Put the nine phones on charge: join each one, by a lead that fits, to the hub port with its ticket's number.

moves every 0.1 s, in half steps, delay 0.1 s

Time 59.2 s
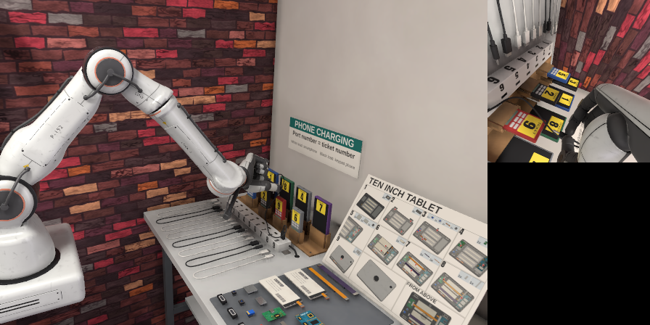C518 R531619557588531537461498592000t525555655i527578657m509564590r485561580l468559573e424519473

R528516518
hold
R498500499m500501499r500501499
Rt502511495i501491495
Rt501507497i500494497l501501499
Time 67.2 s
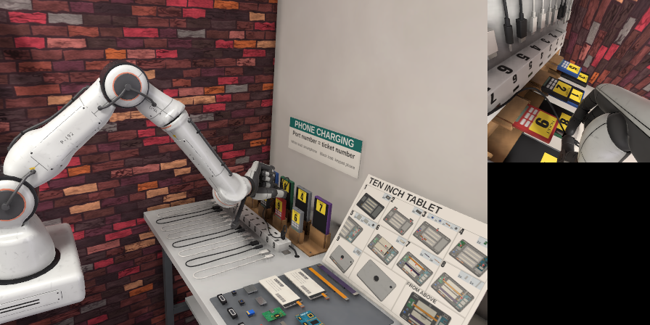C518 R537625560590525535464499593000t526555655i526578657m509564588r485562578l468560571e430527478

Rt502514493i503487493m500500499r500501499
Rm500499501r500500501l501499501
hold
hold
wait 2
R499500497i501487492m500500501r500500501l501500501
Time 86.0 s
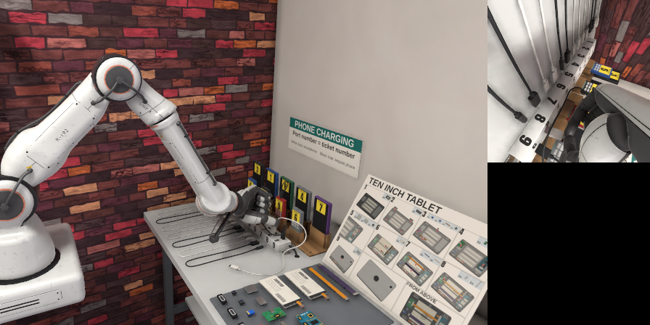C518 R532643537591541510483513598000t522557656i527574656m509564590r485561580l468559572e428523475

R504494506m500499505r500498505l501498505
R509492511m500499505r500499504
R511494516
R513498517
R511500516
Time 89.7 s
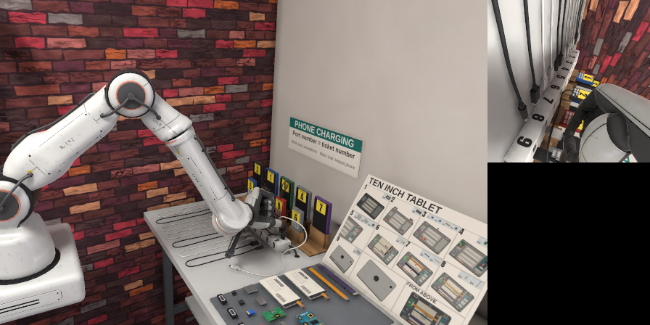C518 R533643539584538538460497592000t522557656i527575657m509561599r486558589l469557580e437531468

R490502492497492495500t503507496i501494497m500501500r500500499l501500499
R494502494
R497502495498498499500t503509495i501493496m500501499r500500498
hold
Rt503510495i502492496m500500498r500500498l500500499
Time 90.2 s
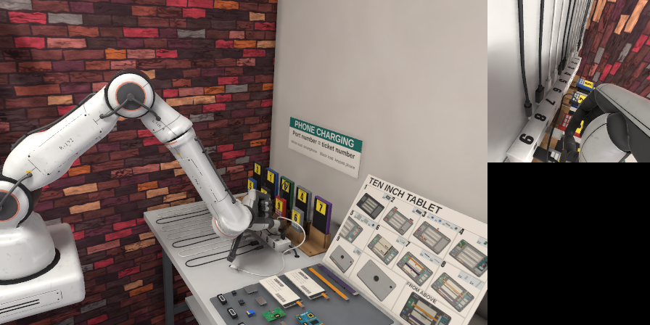C518 R531643538583535542455501589000t522557656i526575657m509562598r486558588l470556579e438531467

Ri502491495
Rt503511494l500501498
hold
Rt503512493i501489494m500500499r500501499
Rt504513493i502489494
R499502497
R497504497t504514492i503488493
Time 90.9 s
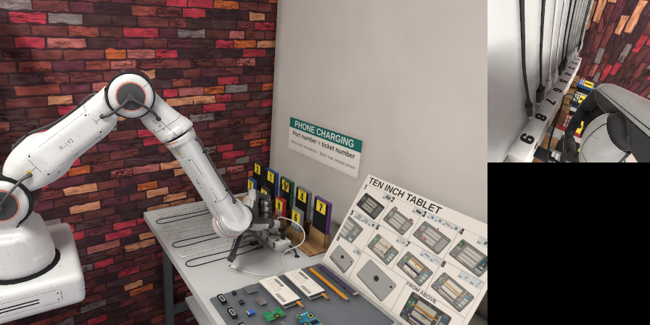C518 R531643538583535542455501589000t523557656i527574657m509562596r486559585l469557577e438531467

R497508497t503515492
R497510497i501486492
R497512497500500500500t504516491
R497514495i499485491
R497516495t506517491i502485491
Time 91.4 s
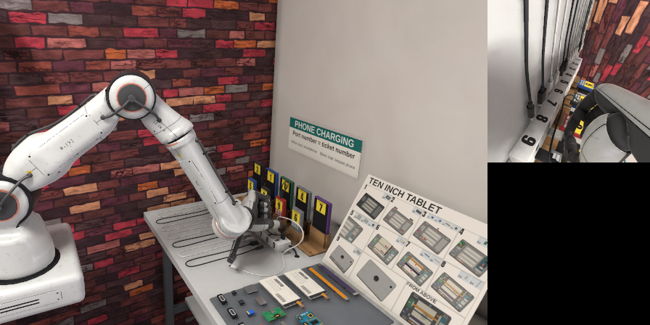C518 R531644538584535543454500589000t520558656i527574657m509562596r486559585l469557577e438532467

R496518494
R496518494t506518489i501483489m500500499
R495518496
R495522496t508519489i504482489r499500499l501500499
R493526496
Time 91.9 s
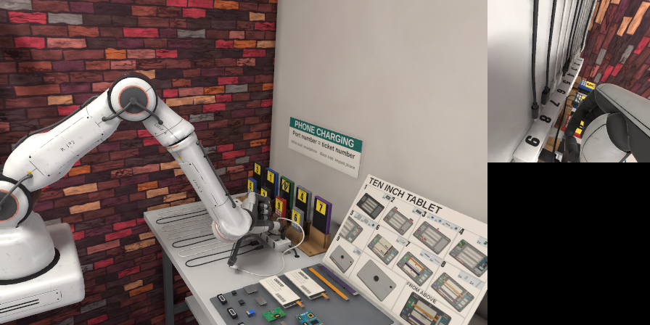C518 R531645538584534543454501589000t519558656i527574657m509562595r486559585l469557577e439533467

Rt508520488i504482488m500500499r500500499
hold
Rt508521487i504481487r500501499
hold
Rt509522487i505480487m500501499l500501499
Rt509523486i505479486r500500499
R493522496
R495512496499500502500
R496500499500500500500t509524485i505478485m500500499r500500499
R498498499t508516490i503486490m500499502r500500502l501499502
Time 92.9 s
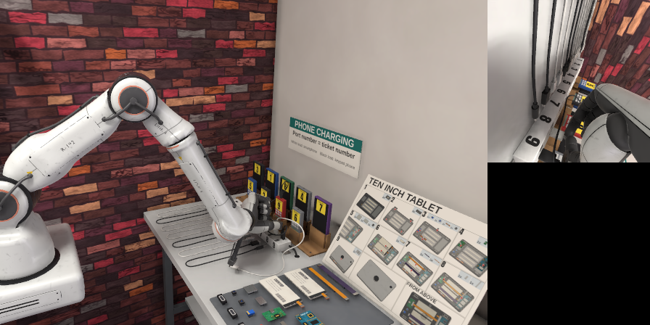C518 R531645538584534543454501589000t519558656i526574657m509563593r486559583l469558575e439533467

Rt506501496i500500496m500500503r499501505l501497504
Rt505490499i498511500m500497507r500499505l500499503
Rt505488501i498513501m499498508l501497505
Rt503489501i498511502r500500503l501498504
Rt501495500i500504500r500500503
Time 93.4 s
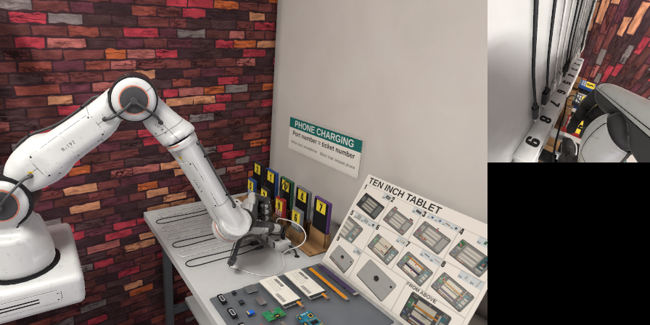C518 R531645538584534543454501589003t524549655i525585657m509560602r486558588l470555581e439533467

Rt500500499i500500499m500501503r500500503l500501502
Ri500499500
Rm500501502r500499502l500501502
hold
Rr500499502
hold
R495496496
R478484489
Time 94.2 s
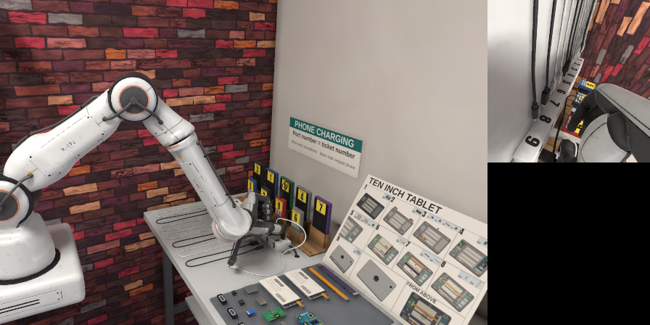C518 R531645538584534543454501589006t525547654i525587657m509561605r486557594l470555585e439533467

R459470476501500503500
R447468462504500514500
R447474451510502527500
R453482445514502540500
R464488444515500549500
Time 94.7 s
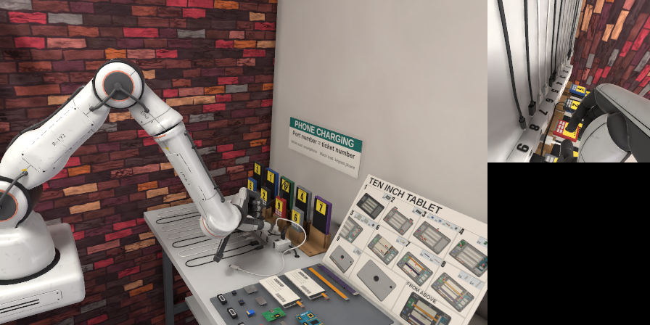C518 R521640531580540544455493589006t525547654i525587657m509561605r486557594l470555585e433524462

R485488449516498554500
R502488456514496555500
R513490460509494556500
R518490464503494556500t499502501i500497500
R520488464496494556500t500502499i501497498r500500499l501500499
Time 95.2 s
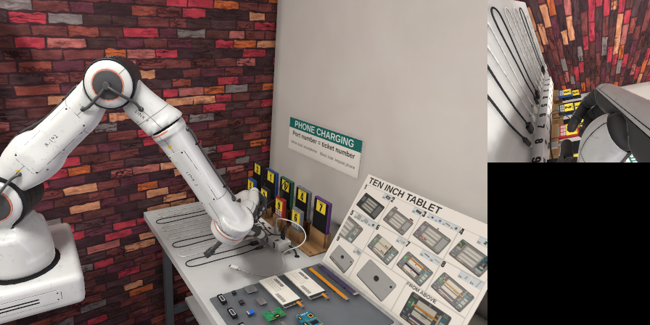C518 R516638518553567552464462585006t525547654i525587657m509561605r486557594l470555585e434524453

R519488466491494554500t501510496i502489495m500500497r500500496l501501497
R518488466483496551500t500501499i500498499m500501500r499500500l500500499
R515490467477498549500t501507497i501493497m500500498r500500498l500500498
R511494466474502548500t499496503i499505503m500500502r500500502l500500502
R505504466471506545500m500500502
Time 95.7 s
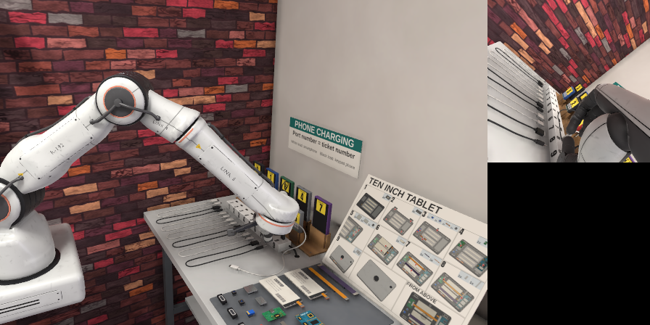C518 R519636508506591542483459590000t525554652i527579654m509562603r486557592l470556583e442534450

R495514465467508544500i499505503
R487522464467510544500
R485526463466512539500
R485530463465514537500
R486538472472512529500
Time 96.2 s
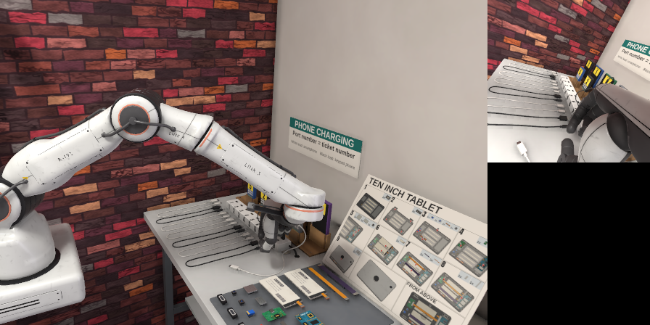C518 R516642497473595517502483598002t524550655i526584657m509562606r486557594l470556585e446540451

R489544482479508520500
R492528491489504509500
R497508497496502501500
hold
hold
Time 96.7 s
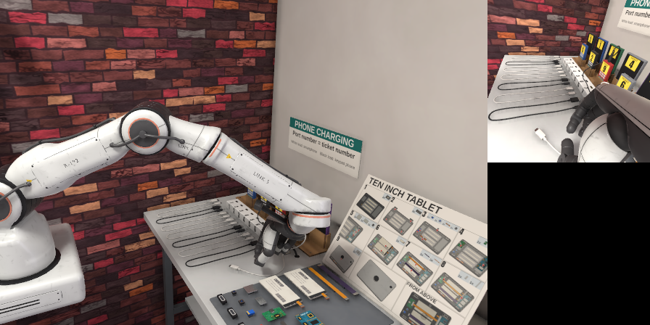C518 R513650492458591504510500599002t524550655i526584657m509562606r486557594l470556585e450546452

hold
hold
R496500501
hold
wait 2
R478514503501522503500
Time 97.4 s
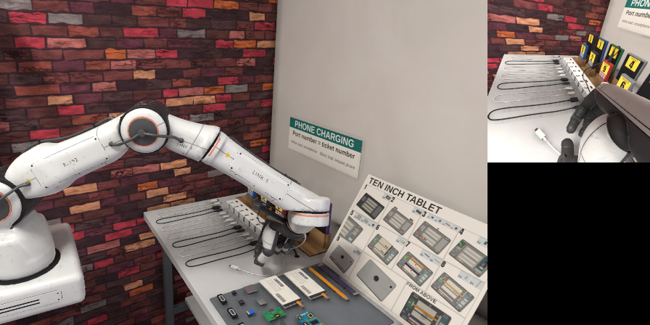C518 R513650492459591504510500599002t524550655i526584657m509562606r486557594l470556585e450546452

R458530505503544503500
R447538502499552502500
R449540502494548498500
R462540500492530498500
R481534500496512499500t500505500i500497500
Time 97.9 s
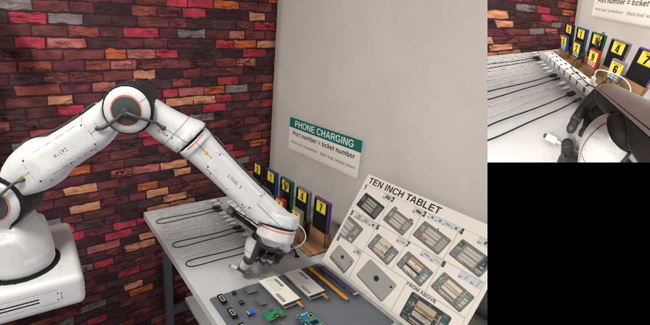C518 R503659494461590518546502589002t524550655i526584657m509562606r486557594l470556585e441532450

R496520501t500507500i500495500
R498506499i500495500
Ri501495500
Rt500500499i500498499
R498502499498500499500t500505496i501494496m500500496r500500497l501500497
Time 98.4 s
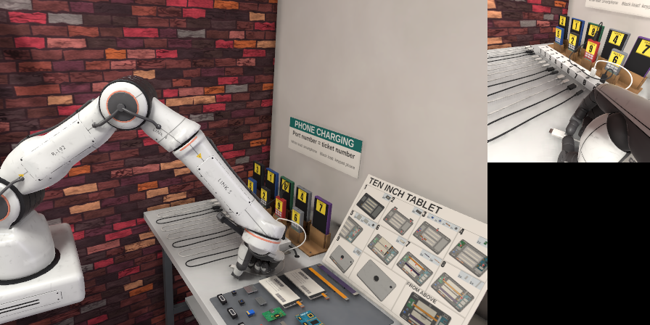C518 R502662494462591519548502588000t525555655i526580657m509562605r486557594l470556585e441533450

Rt501509494i502490494m500499495r500500496l501500496
Rt501511494i502489494r500500496
Rt501509496m500500495r500500496l501501496
Rt501508497i501492497r500500496
Rt501504498i501496498m500500496r500501496l501501497
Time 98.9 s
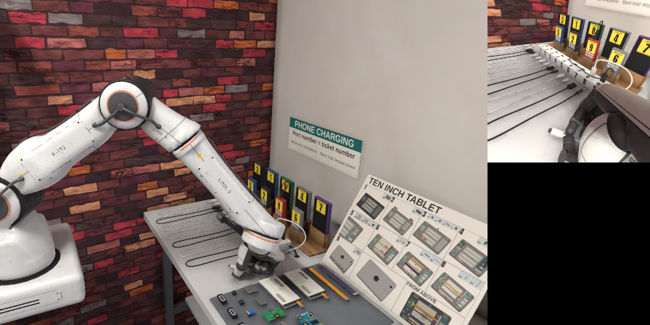C518 R502663494462591518548503587000t525557653i526577655m509561600r486557589l470556580e441533450

Rt500503499i500497499m500500496r500501496l500501497
R498496499m500500496r500501496l500501497
R498488499m500500496r499501496l500501497
R498478499t501504499i501496499m500501496r499501497l500501497
R498466499r499501497
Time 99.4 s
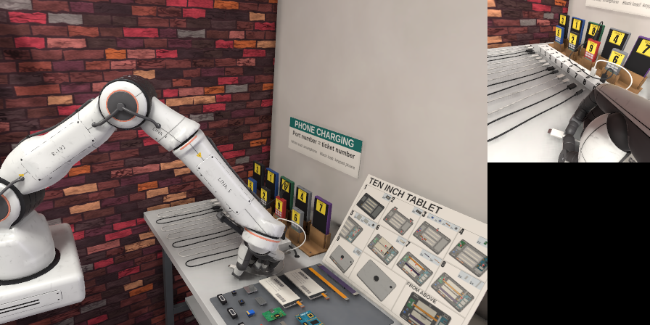C518 R502661494462591518548503587000t524557654i526577656m509561592r486558582l470558574e440532450

R498460499m500502498r500502498l500501498
R498472499t500505498
Ri500496498m500501499r500502499
R497498501
hold
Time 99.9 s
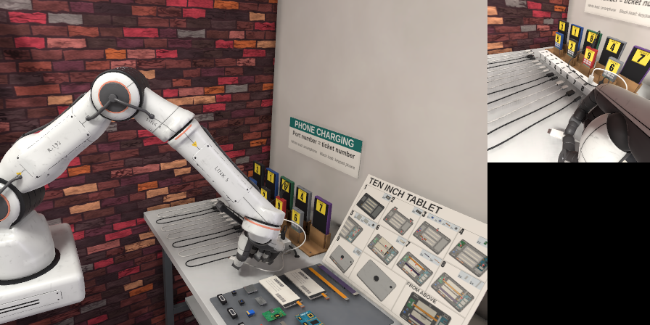C518 R502655494463591518548503587000t524557654i527577656m509564589r486560580l469560572e438529450

R498498499
R500490500501498496500
R506446506505494478500
R514398515509490461500
R515374518507488452500t501506497i501495497
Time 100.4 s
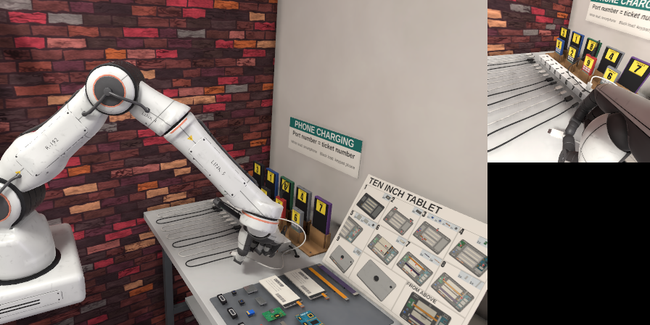C518 R504648495472594519546495589000t524557654i526576656m509564589r486561579l469560572e435526450

R517378520506486449500
R517380525506484449500t501507497i501494497
R517388533504484449500t501508496i501493496
R517406550502482448500t502509495i502492495
R517424569503478446500t502511494i502490495
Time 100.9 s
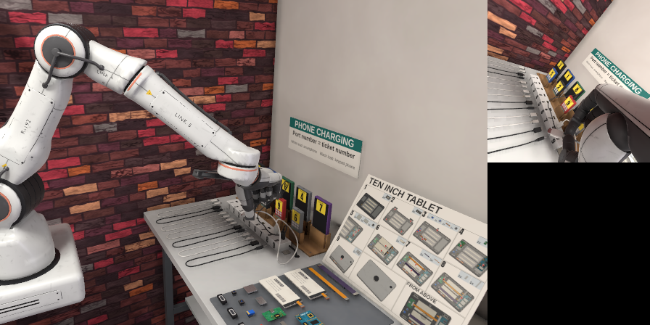C518 R512613504521595523522472594000t524557655i526577656m509564589r486561579l469560572e409507452

R519452588502474450500t502512494i502489494
R520474606499472451500
R521488616499472451500
R520494620499472451500
R520496620498474453500
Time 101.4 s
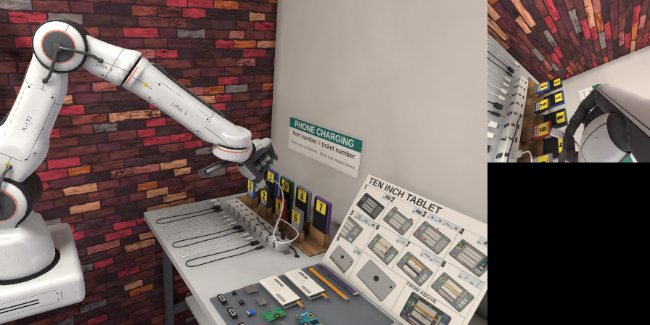C518 R519605529552580530488472595000t524557655i526576656m509564589r486561579l469560572e408506457

R520496620498476453500
R518496619497478453500
R520498620497480453500
R528502606497484457500
R540510589498488461500
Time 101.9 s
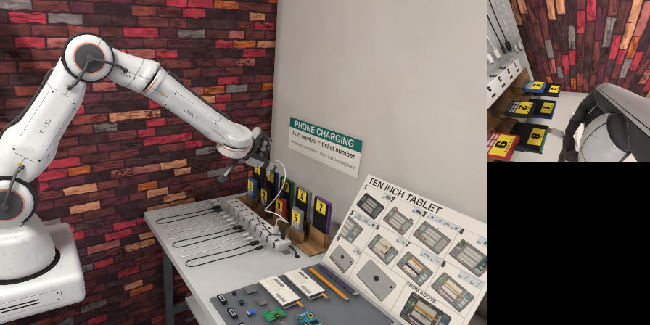C518 R526603563574555540460488591000t524557655i526576656m509564589r486561579l469560572e415512469

R552516567498492468500
R556522548499496477500
R553524532501500484500
R544524525501500490500
R525514513502500494500
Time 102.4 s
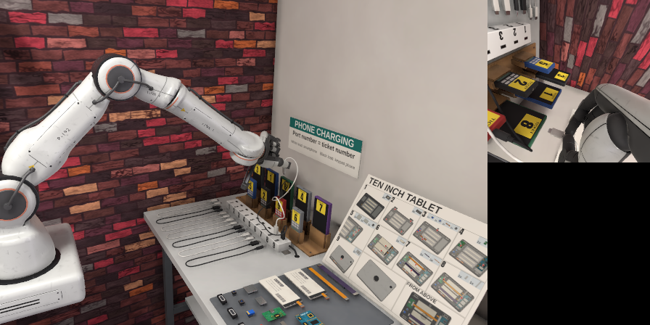C518 R541607578583538542455500589000t524557655i526576656m509564589r486561579l469560572e426524479

R508506502
hold
Rt501508496i501492496
Rt501505497i501495497
hold
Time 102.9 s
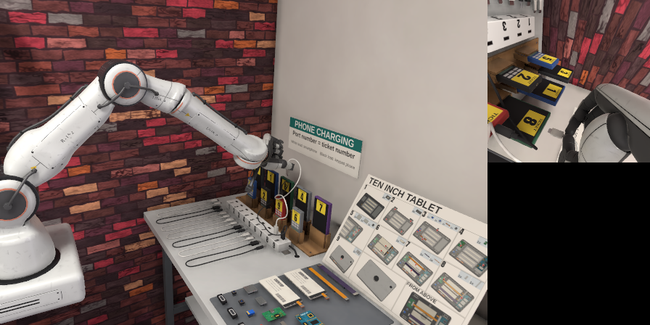C518 R543608579583536542455500589000t524557655i526576656m509564589r486561579l469560572e428527481

R499498497
R499498496i501495498
hold
hold
hold
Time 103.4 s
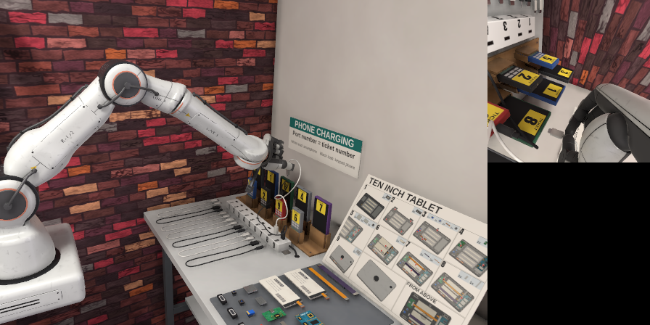C518 R543608579583536542455500589000t525557655i526576657m509564589r486561579l469560572e429527481

hold
R499504497498504506500
R499510496496508511500
R499510497497506510500
R499506497
R497504497
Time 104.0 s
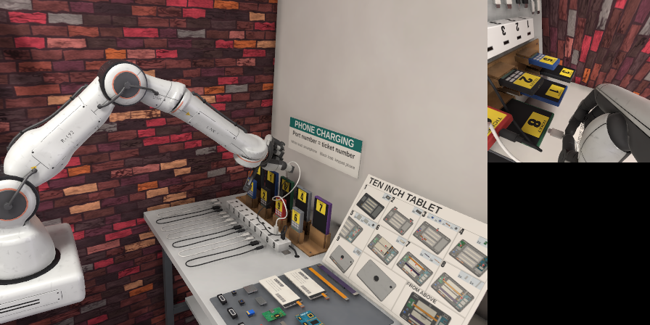C518 R543610579583541538458499591000t525557655i526576657m509564589r486561579l469560572e428527481

R497504497
Rt501506497
Rt501508496i501493496
Rt501509496i501492496
Rt502510495i502491495
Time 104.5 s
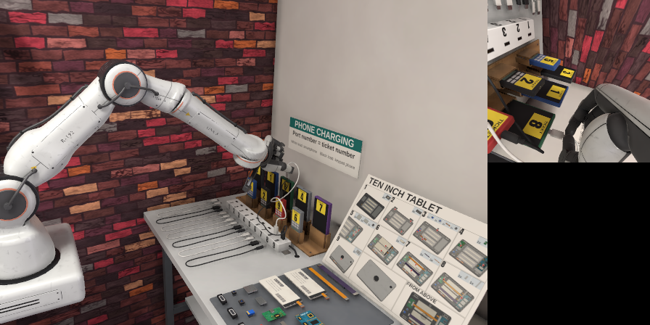C518 R543611579583542538458499591000t524557655i526576657m509564589r486561579l469560572e428527481

Rt502512494i502489494
R499496497
R499490497
R500490500t502511495i502490495
R501494503t501507497i501494497
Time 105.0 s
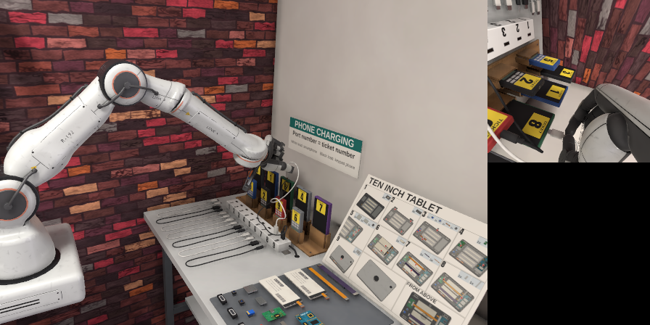C518 R543610578582542538458500591000t524557655i526576657m509564589r486561579l469560572e428527481

R499500502t501506497
R498504499
R499506497
R499506497
R499506497
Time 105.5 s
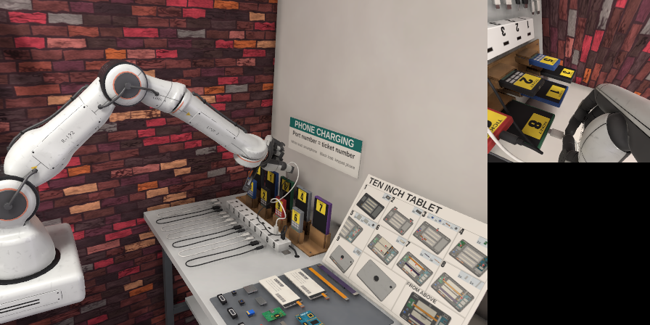C518 R543611579583542538458499591000t524557655i526576657m509564589r486561579l469560572e428527482

Rt501508496i501493496
Rt502509495i502491495
Rt502510495i502490495
Rt503511494i502489494
Rt503513493i502488493
Rt504518490i504483490m500500501r499500501l500499501
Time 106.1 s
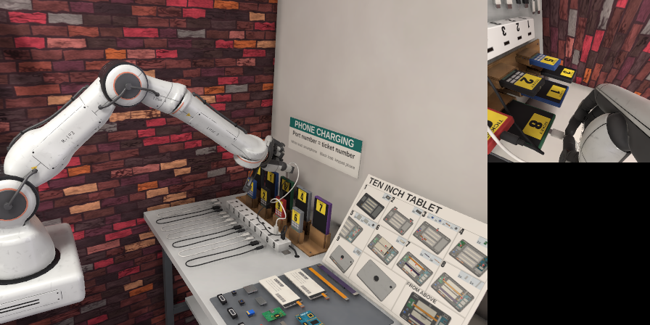C518 R543611579583541538458499591000t523557655i526576657m509564589r486561579l469560572e429528482

R499504496t506527483i506475483
R497506495t506530480i506472480
Rr500501499l501500500
R497508495m500500499
R499510496l501501499
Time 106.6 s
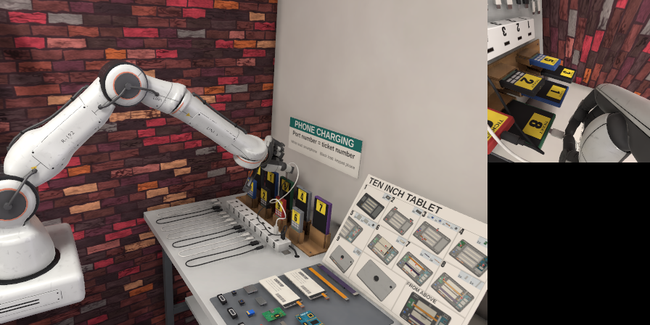C518 R543611579583541538458499591000t523558655i526576657m509564590r485561580l469559573e429528482

R497512495
R497516495
R497520495
R497524495
R496526494
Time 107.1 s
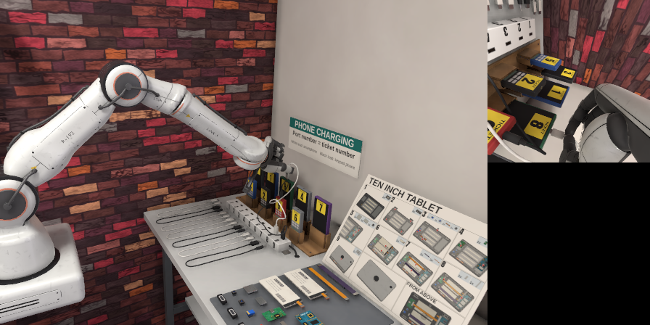C518 R543612579583541539458499591000t523558655i526577657m509564589r486561579l469560572e429528482

R496528494
R496532494
R496530494
R496532494
hold
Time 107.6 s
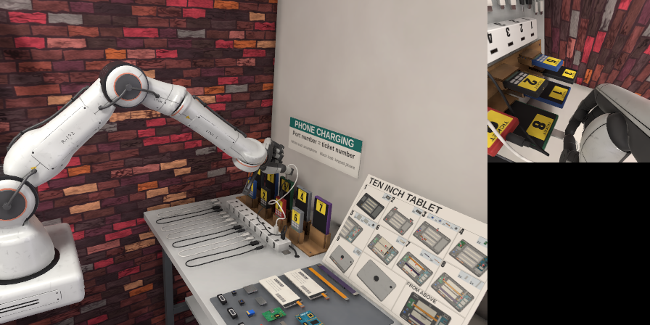C518 R543613579583540539458499591000t523558655i526577657m509564589r486561579l469560572e429528482

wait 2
R497516497497500501500
R499500497500500500500
R499498497t505521486i504480486m500500503r500499502l501499502
Rt503504495i501496495m500499508r500496505l501497506
R497498497t502491500i499508499m499498515r500497508l502495509
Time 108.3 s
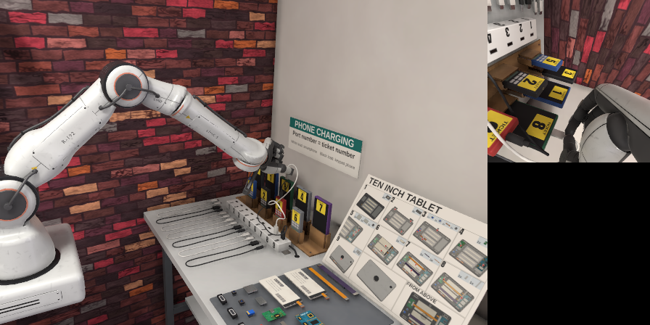C518 R543613579583540539458499591000t523557655i527577657m509563591r486560581l469559573e429528482

Rt501489500i498510500l501498509
Rt501489502i498511502r500499504
Rt500496501i499504501m500501503r500500503l500500503
Rr500500503l500500502
Ri500499500m500500501r500500503
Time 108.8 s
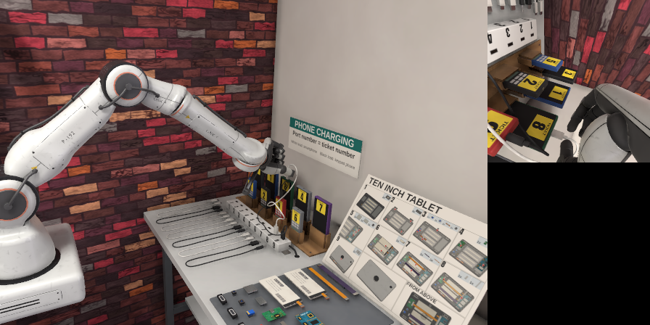C518 R543613578583540539458499591007t525546655i525587657m509562605r486557589l469556583e429528482

Rr500500503
Rr500500503l501500500
hold
hold
R478482489
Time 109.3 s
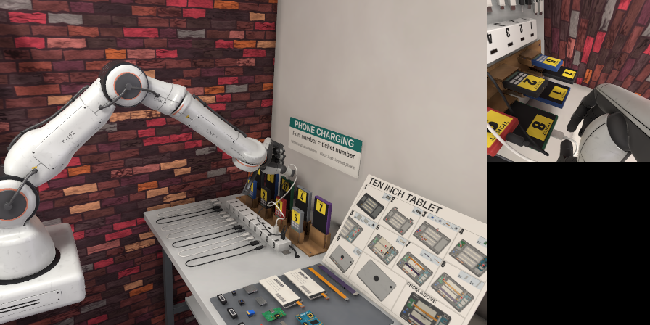C518 R543613578583540539458499591006t525547655i525587657m509562605r486557594l470556585e429528482

R457468477502502501500
R438464465506506508500
R425476452511512518500
R416488441516522528500
R412500435520528534500
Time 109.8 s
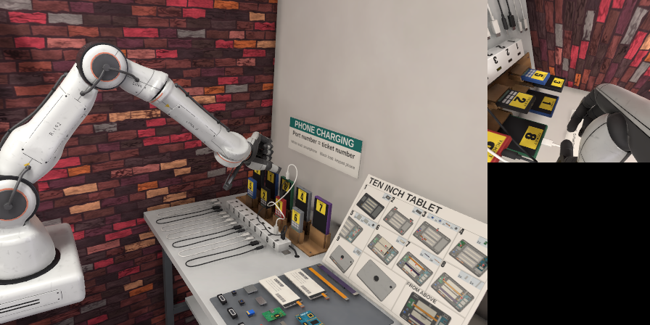C518 R528607570582545536465490593006t525547655i525587657m509562605r486557594l470556585e419517476

R423510441524532535500
R436518450526534536500
R452524461527536534500
R459526465527538534500
R462528469527538532500
